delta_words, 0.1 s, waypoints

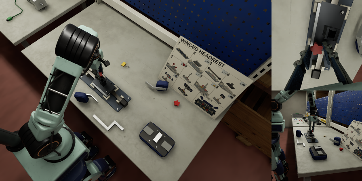R -213 895 547, -1 100 0, -27 -1 -96, 34. Base. Camera 1830, 0 90 44, 100 0 0

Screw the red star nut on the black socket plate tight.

R down 1 away 1 cw 38 close 5 B500500500
